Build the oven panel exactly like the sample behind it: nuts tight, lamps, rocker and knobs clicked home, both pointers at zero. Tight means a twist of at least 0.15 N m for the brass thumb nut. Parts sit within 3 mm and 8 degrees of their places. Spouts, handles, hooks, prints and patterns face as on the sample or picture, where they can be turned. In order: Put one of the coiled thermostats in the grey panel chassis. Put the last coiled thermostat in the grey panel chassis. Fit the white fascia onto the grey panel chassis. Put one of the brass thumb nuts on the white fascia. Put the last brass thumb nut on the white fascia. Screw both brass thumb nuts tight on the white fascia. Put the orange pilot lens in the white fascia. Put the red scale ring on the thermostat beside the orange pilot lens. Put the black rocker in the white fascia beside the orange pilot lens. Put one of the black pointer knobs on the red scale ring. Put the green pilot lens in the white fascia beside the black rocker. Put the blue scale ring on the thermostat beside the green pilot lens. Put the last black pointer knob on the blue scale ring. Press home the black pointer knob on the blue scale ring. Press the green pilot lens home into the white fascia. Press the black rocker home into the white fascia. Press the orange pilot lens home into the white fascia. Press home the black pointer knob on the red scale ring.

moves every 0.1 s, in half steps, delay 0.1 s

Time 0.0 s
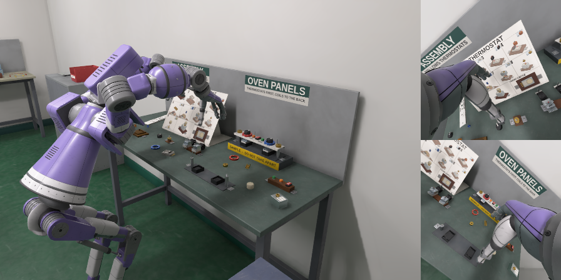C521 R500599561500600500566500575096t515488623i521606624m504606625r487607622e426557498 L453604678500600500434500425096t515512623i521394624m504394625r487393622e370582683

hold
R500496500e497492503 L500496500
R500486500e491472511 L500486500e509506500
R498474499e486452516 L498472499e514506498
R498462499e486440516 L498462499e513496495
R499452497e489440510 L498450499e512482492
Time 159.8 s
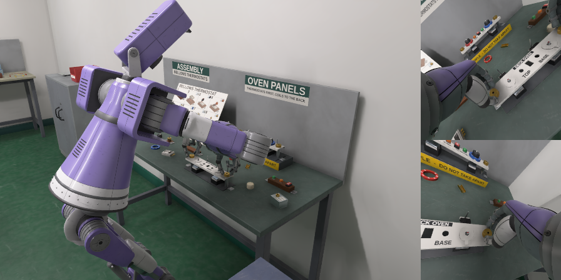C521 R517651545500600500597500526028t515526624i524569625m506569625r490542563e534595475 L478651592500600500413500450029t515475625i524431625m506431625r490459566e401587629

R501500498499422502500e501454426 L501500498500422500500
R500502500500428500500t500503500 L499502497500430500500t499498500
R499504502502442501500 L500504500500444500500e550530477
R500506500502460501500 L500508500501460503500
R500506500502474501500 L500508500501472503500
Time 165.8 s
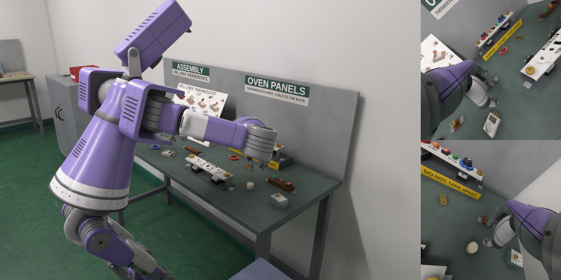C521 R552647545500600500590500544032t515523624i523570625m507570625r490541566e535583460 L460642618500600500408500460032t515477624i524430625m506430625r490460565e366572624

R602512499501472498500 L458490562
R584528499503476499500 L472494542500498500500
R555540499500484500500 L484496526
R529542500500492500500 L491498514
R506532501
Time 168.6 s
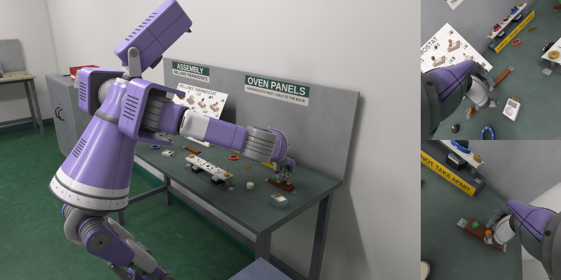C521 R576661545500600500577500564019t515531624i524563626m507566626r490540566e535586463 L450640633500600500409500458032t515477624i524430625m506430625r490460565e356570618

Rt500504500
Rt500501499m500498499
Rt501505498i499495499m499496499r500500499
Rt501510497i499493498m499494498r500500497
Rt501511497i499492498m499493498
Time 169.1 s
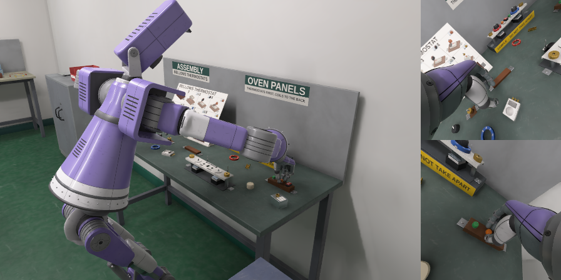C521 R576661545500600500577500564017t515533624i524564626m507566626r490540566e535586463 L450640633500600500409500458032t515477624i524430625m506430625r490460565e356570618

R498496499r500500497
R498488499r500500497
R497470501m500495498r500500497
R497444503r500500497
R481428509t501505499m501500500r500500497
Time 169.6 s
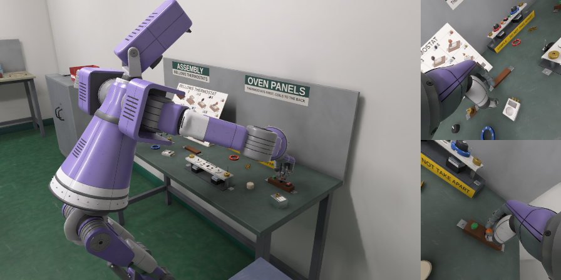C521 R575657545500600500577500564009t515537623i524561625m506561624r490540561e535585462 L450640633500600500409500458032t515477624i524430625m506430625r490460565e356570618

R453426516501498498500
R427442526m500499500r500501498e503478495
R411466531t502507498r500501498
R404486537500500500500t502508497i499494498m500498499
R398496539t503509497m500498499r500501499
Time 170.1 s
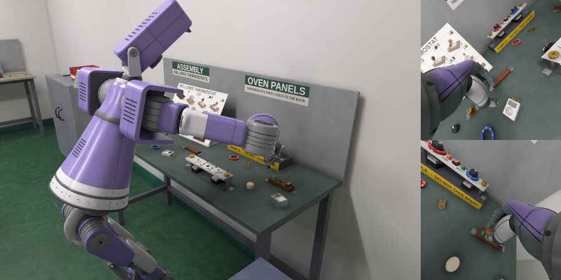C521 R559643551501600501576499565009t515537624i524560625m506561624r490541557e535580460 L450640633500600500409500458032t515477624i524430625m506430625r490460565e356570618

R396498538501500498500i499493498m500497499
R396500535r500501499e506516545
R397502536e506516553
R399502537502500501500e504520559
R399500537e499524568
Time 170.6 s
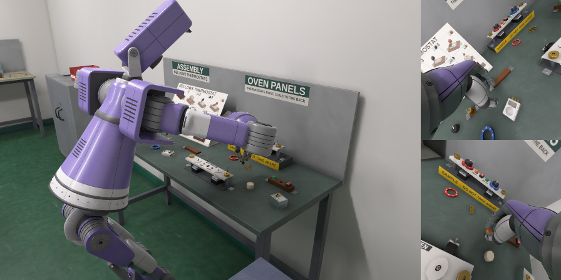C521 R533643560502600501576498564008t515537623i524560625m506560624r490543556e536584470 L450640633500600500409500458032t515477624i524430625m506430625r490460565e356570618

R397500536501500498500e495526577
R395500537t502507498i499494499m500498500e491528586
R396502538t502509497i499494498m500498499e484530592
R403500534i498493498e479528589
R408500532500500500500t502510497m500497499e474526585
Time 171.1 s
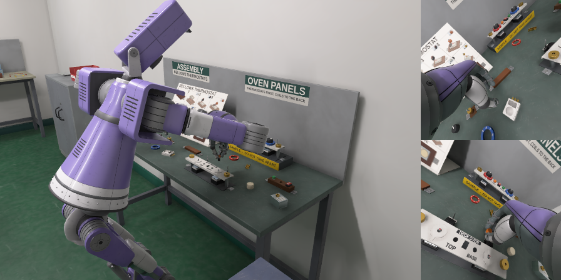C521 R509643568503600502577496564008t515537624i524560626m506560625r490543556e534591490 L450640633500600500409500458032t515477624i524430625m506430625r490460565e356570618

R427504526e473522569
R451508519t502508498i499493498m500498500
R475510511t502507498i499494498r500501500
R490510502
R498506499t502507498m500499499
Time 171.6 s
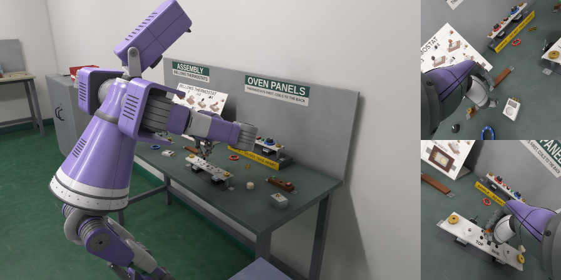C521 R493644574503600502577496564008t515537624i524560626m506560625r490543556e528596505 L450640633500600500409500458032t515477624i524430625m506430625r490460565e356570618

R500504500
R502502501
hold
R500500500501500498500
R500500500
hold
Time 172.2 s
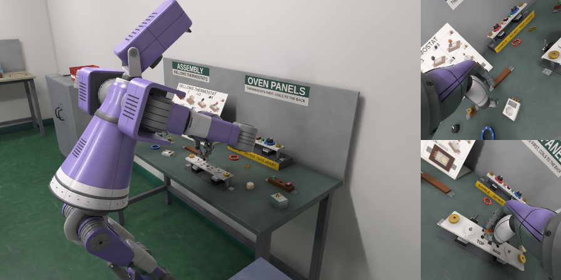C521 R493645574503600502577496564009t515537624i524560626m506560624r490543556e528597505 L450640633500600500409500458032t515477624i524430625m506430625r490460565e356570618

hold
R499508497506500496500
R498516495511500494500
R498520495509500495500
R501518498
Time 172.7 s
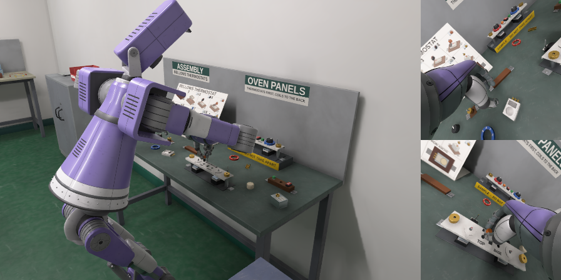C521 R493647573506600507576491564009t515537624i524560626m506560624r490543556e528598504 L450640633500600500409500458032t515477624i524430625m506430625r490460565e356570618

R500514500501500498500
R500512500
hold
hold
R500504500t503508497
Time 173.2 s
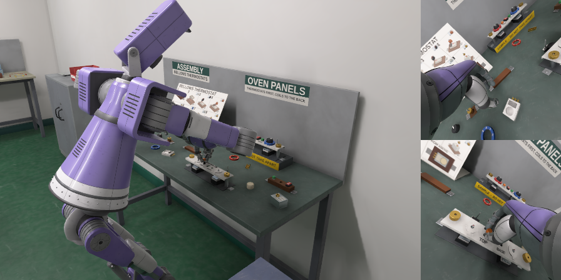C521 R493650573507599509576489564008t515537624i524560626m506560624r490543556e527600503 L450639633500600500409500458032t515477624i524430625m506430625r490460565e356570618

Rt503509497i499493498m500498500
Rt503510497
R501496498
R501492498
R500492500t502508498
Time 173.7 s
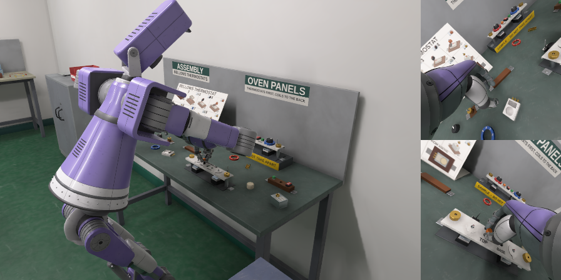C521 R493650573507599508576489564008t516537624i524560626m506560625r490544556e527600503 L450640633500600500409500458032t515477624i524430625m506430625r490460565e356570618

R497496501t502506498i499494498m500499499
R497500501
R498504499
R500508500t502507498
R500510500
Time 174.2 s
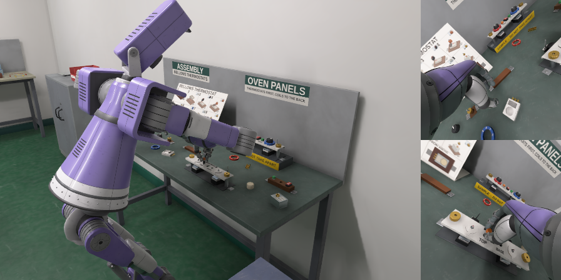C521 R492649573507599508576489564008t516537624i524560626m506560624r490544556e527600503 L450640633500600500409500458032t515477624i524430625m506430625r490460565e356570618

hold
hold
R500500500
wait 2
R500504500e504496502
R500508500
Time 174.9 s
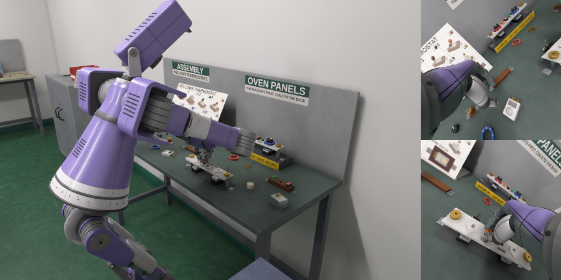C521 R492650573507599508576489564008t516537624i524560626m506560624r490543556e527601503 L450640633500600500409500458032t515477624i524430625m506430625r490460565e356570618

R500510500
R500510500
R500508500
R500506500
R500504500
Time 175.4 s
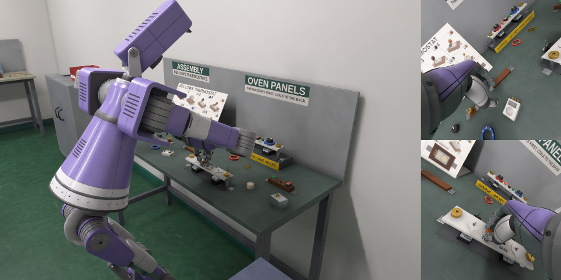C521 R492652573507599508576489564008t516537624i524560626m506560624r490544556e527601503 L450640633500600500409500458032t515477624i524430625m506430625r490460565e356570618

hold
Rt502508497
Rt503510497i498493498m500498500
Rt503511497
Rt503510497m500497499 Lt500503501i499495501m500504498
Lt500514502i497483502m499517487
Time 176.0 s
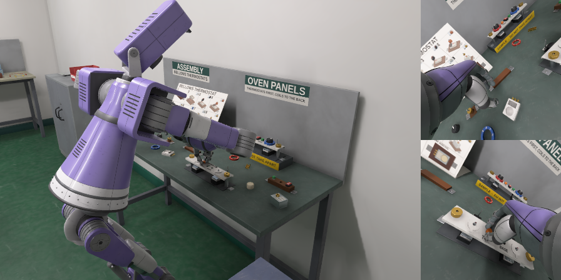C521 R492653573507599508576489564008t516537624i524560626m506561625r490544556e527601503 L450640633500600500409500458032t515477624i524430625m506430625r490460565e356570618

Lt500526501i495473501m499526467
Lt501530498i494472498m500520461
Lt501523497i494481496m501509468
Lm501502480
hold
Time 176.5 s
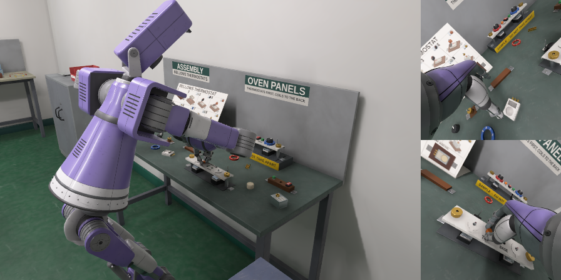C521 R492653573507599508576489564008t516538624i524561626m506560625r490544556e527601503 L450640633500600500409500458065t515507624i517398625m506456585r490460565e356570618

Lm500500495
Rt502507497i499494498m500498499
Rt501502499i500498499m500499499
Rt500499500i500501500m500501500
Rt500499500i500502500m500502500
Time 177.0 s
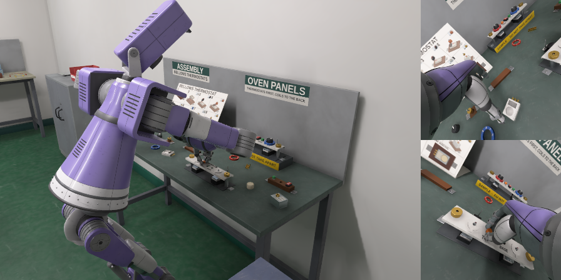C521 R492653573507599508576489564008t516537624i524561626m506560624r490543556e527601503 L450640633500600500409500458071t515512623i515396624m506456574r490460565e356570618

Rt500498500i500502500m500502500
Rt500497500i500502500m500503500
Rt500493501i500504500m500505501r500499502
Rt500491501i500503500r500499505
Rt500490501m500502500r500499505
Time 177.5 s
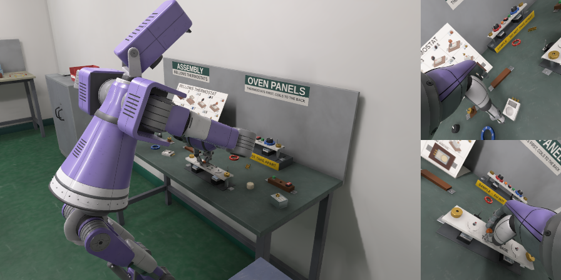C521 R492653573507599508576489564014t516535623i524564626m506564625r490543556e527601503 L450640633500600500409500458071t515512623i515396624m506456574r490460565e356570618

Rt499490501m500499500r500499505
Rt499491501m500499500r500499505
Rr500499504
Rr500499503
Rr500499502
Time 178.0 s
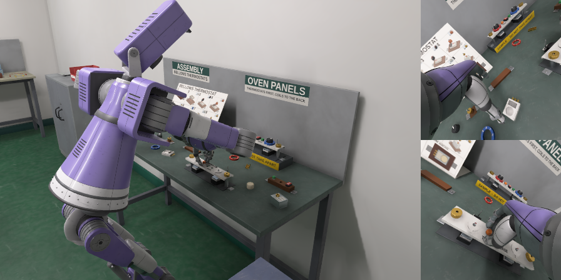C521 R492652573507599508576489564023t515528624i524566626m506566625r490541564e527601503 L450640633500600500409500458071t515512623i515396624m506456574r490460565e356570618

Rt499494502i500499500
Rt499495502
Lt500493502i500502501
R499496497 L514502498t500488501i500508501
R502488496 L532504493t500485500i500512501
R527476490500500500500t500499500 L561506486t499489498i499513498
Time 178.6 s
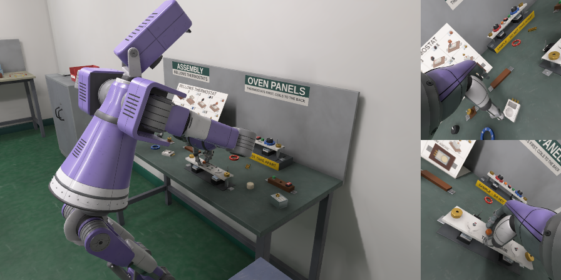C521 R492652573507599508576490564025t515525625i524565626m506566625r490540566e527601503 L451640633500600500409500458064t516507625i515399625m506456574r490460565e356570619

R554470479499498502500t500504499e531462453 L586508480t499491493i499512491e586506542
R581476467t501505499e538454423 L603508477t500494493
R597488461497498503500e533456405 L608506477i500504492
R603496459497498503500e524460401 L604508475t500496493i500502495
R603498459497498503500e518460405 L604510475t500495498i501504500m500500499
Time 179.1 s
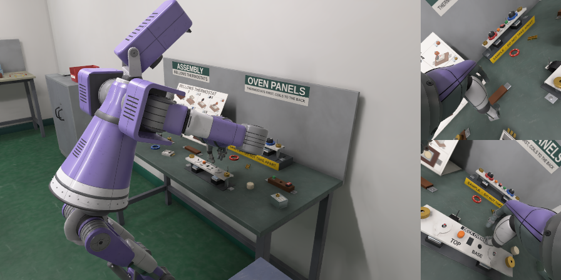C521 R510647566505600506576492565023t515527625i524565626m506566625r490540566e534593489 L475642628500600500409500458040t516491617i515417616m506456574r490460565e378572628

R603500457e509464409 L604510475500498500500t499498496i500501498m501500500
R606500456499498502500e502466415 L607508474t500500498m500501500
R605500458499498502500 L607508474
R606500456497498503500 L607510474
R605498458497498503500 L606508476
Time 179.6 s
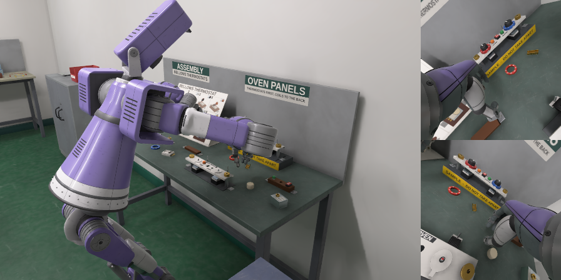C521 R536647556503600505574494566023t515528625i524565626m506566625r490540566e536584467 L502644622500600500409499458036t515488612i515418613m506457574r490460565e406575630

R606500456497498503500 L606512476m500499500
R603500457e494476464 L600526478
R603500457497498501500 L591542480
R605500458497498501500 L567564484
R601502458497498501500 L539576492
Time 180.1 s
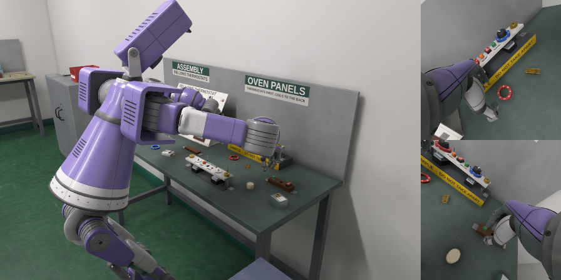C521 R563647545501600502573498568023t515528625i524565626m506566625r490540566e535578456 L527651617499600499409499458036t515488612i515418613m506456574r490460565e432581623

R592514463497498501500 L516570499e524534476
R576532469 L504550502
R549542481 L499526502
R519540491500500500500 L498516499
R503528499
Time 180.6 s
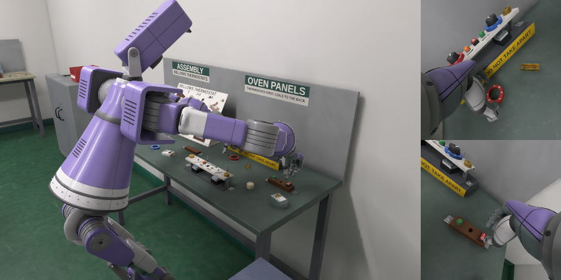C521 R582653538500600500572500569023t515528625i524565626m506566625r490540566e535579457 L531664616500600500409500458036t515488612i515418613m506456574r490460565e439589617

R500514500
hold
hold
hold
L499506502
L499512502
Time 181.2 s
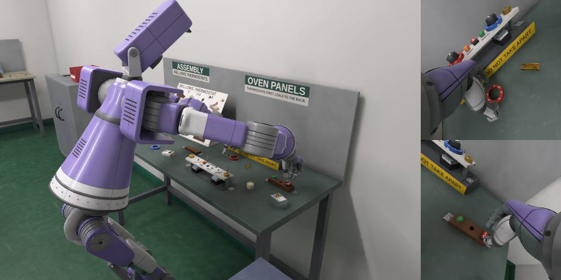C521 R582656538500600501572500569023t515528625i524565626m506566625r490540566e535580458 L531664616500600500409500458036t515488612i515418613m506456574r490460565e439589617

L500520500
L500524500
L500522500
L500514500
L502506501
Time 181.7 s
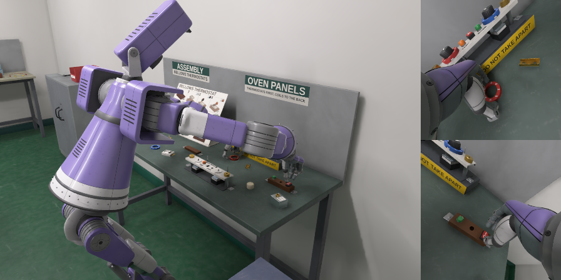C521 R582656538500600500572500569023t515528625i524565626m506566625r490540566e535580458 L531669616500600500409500458036t515488612i515418613m506456574r490460565e439592616

hold
L500502500
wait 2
L500504500t501494495i501505495
L500508500t502489495i502511495
L500508500t500497500i501502500
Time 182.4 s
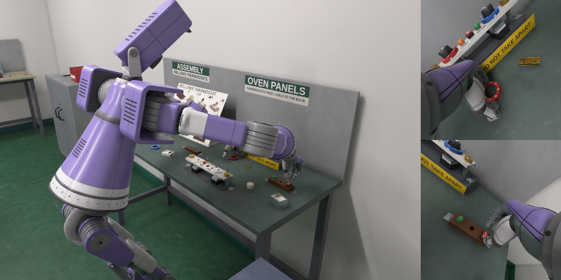C521 R582656538500600500572500569023t515528625i524565626m506566625r490540566e535580458 L531670616500600500409500458032t516486610i515421610m506456574r490460565e439592615

L500506500t499496501i500504501m500500497r500500498
Lt500492500i501507500r500500497
Li501509498m500500497
Lm500500497r500500497
Li501508498m500500497r500500497
